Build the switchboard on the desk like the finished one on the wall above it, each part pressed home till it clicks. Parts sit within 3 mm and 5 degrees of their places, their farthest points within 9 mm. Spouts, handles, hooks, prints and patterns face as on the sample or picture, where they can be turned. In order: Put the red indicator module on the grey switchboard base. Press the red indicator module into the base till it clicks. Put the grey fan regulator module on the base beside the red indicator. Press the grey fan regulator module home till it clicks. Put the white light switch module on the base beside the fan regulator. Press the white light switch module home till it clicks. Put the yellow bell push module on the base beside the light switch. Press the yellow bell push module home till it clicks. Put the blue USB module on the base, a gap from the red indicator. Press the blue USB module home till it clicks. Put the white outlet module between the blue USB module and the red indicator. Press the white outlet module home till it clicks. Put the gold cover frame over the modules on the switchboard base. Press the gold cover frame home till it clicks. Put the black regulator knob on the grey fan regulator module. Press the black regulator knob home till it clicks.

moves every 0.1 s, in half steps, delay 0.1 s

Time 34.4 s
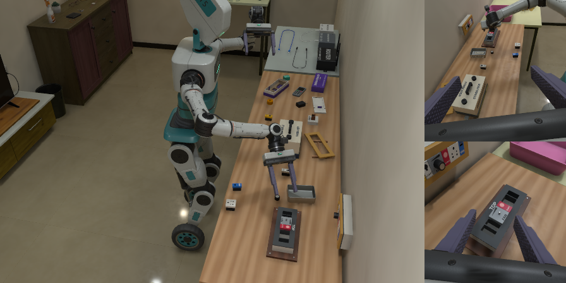C536 R574795568519564425403501476070e490734603 L558721746503551414400494494128e547748846

R501464552497466500500
R504464552497466500500
R503464553497466500500
R501464554497468500500
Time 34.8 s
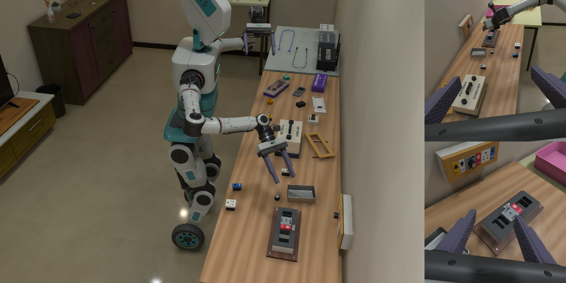C536 R574787580538562431413500451070e478733602 L558721746503551414400494493128e547748846

R503464553499470498500
R502470546499474498500
R501478532499482498500
R502488516500492500500
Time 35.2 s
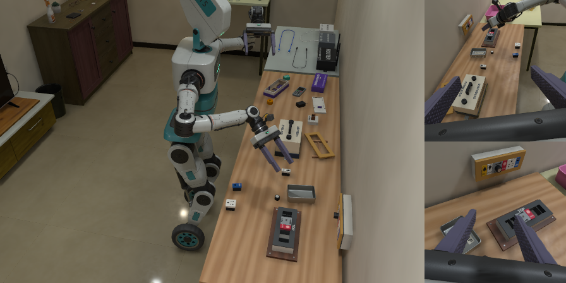C536 R574779591554560441426500433070e469732601 L558721746503551414400494493128e547748846

R501498504
hold
hold
hold
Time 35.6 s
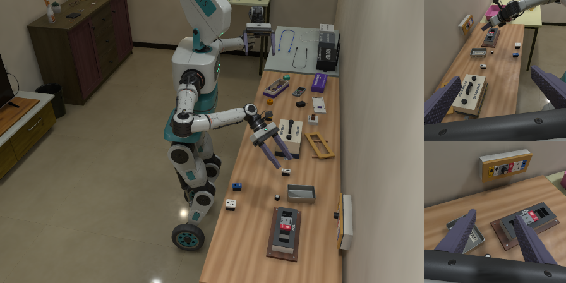C536 R574777593556560443429500430070e468732601 L558721746503551414400494493128e547748847

hold
B500500502
B500500510
B500500521
R501500502 B500500532
